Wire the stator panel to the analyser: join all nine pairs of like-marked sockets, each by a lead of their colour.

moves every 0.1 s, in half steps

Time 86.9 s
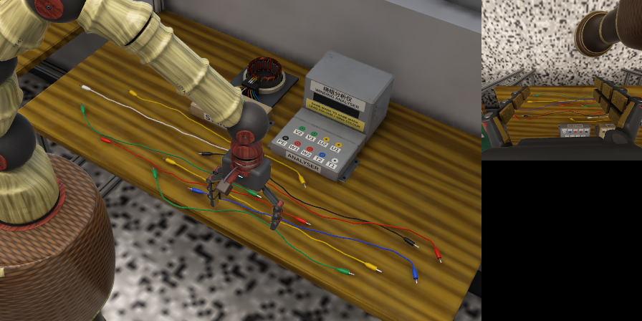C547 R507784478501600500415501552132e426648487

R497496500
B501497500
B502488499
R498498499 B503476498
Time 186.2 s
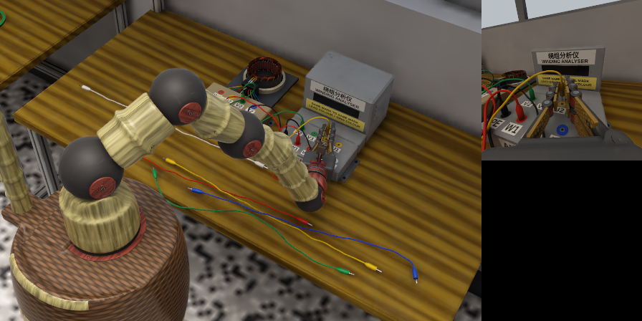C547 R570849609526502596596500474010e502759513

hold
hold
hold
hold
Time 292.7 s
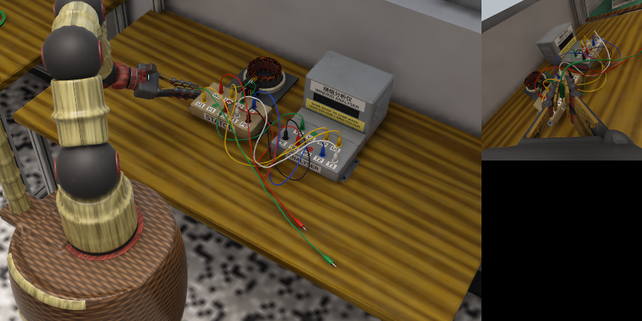C547 R469825630588539525512535407010e416709556

R544502570488460457500
R542520565487460458500
R535540554487462458500
R528558540488464460500
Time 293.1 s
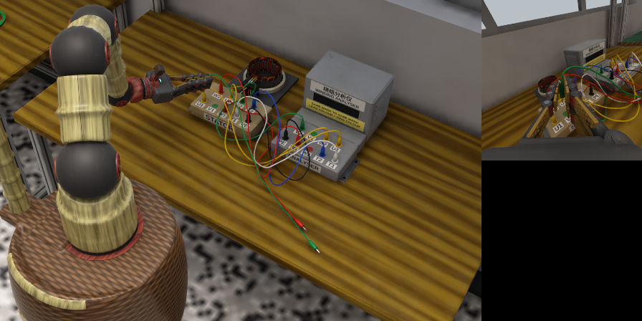C547 R477828644587517546543518411010e421725562

R521570527491466466500
R515574514492472473500
R511572506493480480500
R510556502495488488500
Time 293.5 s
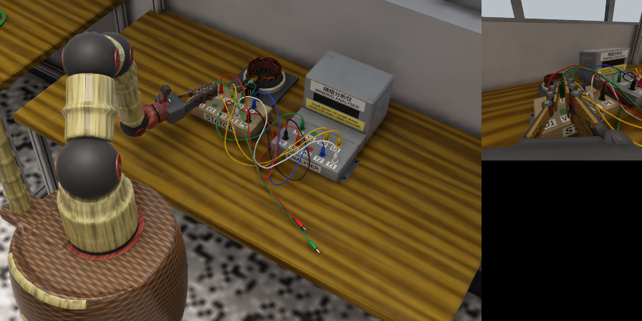C547 R480842649580504560559503420010e426746564

R507536499
R503516497
hold
hold
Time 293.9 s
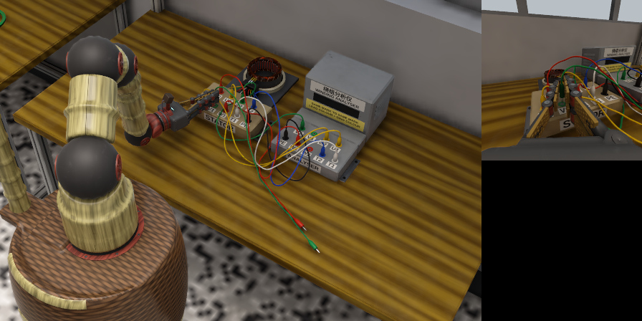C547 R481849649578502562562500422010e427751564

hold
hold
R500498497
R500502497
R500506497
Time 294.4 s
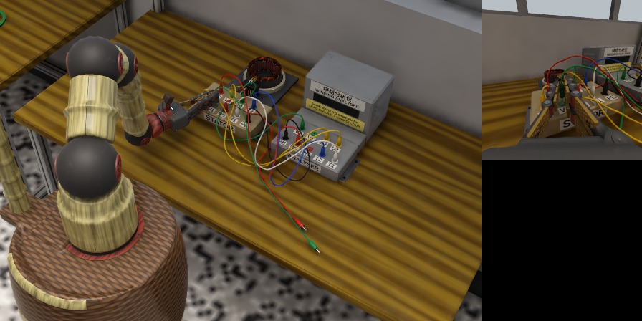C547 R481849649578502562562500422010e427751564

R502508496
R502506496
R502504496
hold
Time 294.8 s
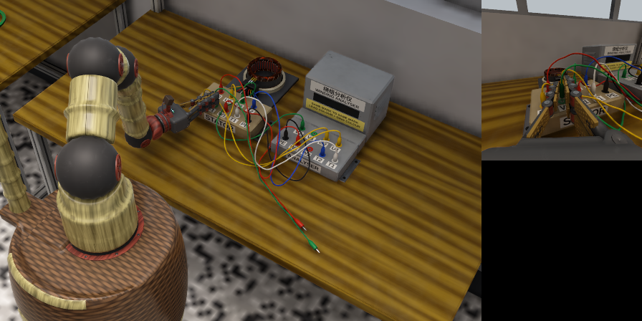C547 R481851650578502562562500422010e427753564

R500500494500500500500
Re499518484
hold
hold
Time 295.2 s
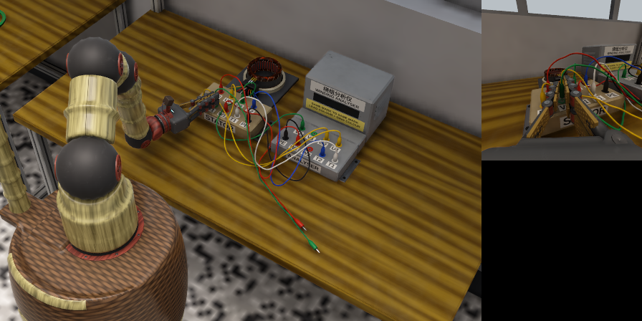C547 R481851650578501562562500422010e427755562

hold
R500510494
R500522494497500503500
R500532492496500504500
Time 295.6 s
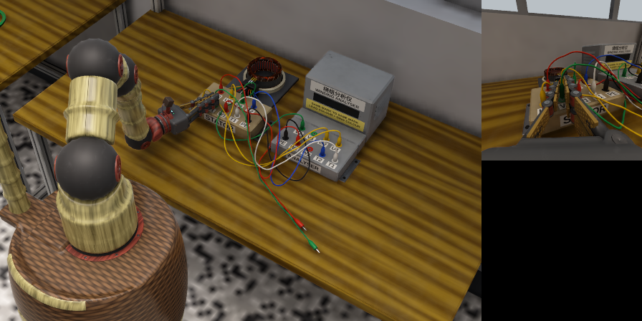C547 R481852650578501562562500422010e427756562

R498538489494500505500
R498546486491500508500
R498554483490500509500
R498552483
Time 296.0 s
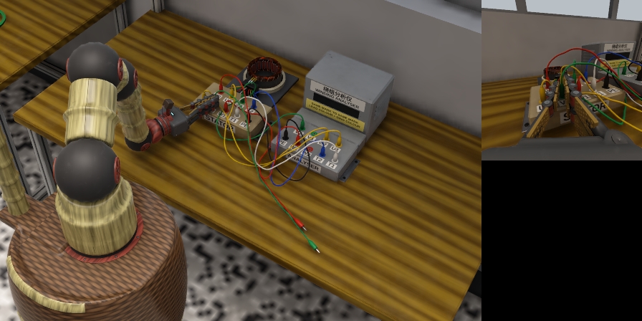C547 R481854649579500562562501421010e427760562

R498546483
R501524489493498507500
R503502495496498504513
R502498496
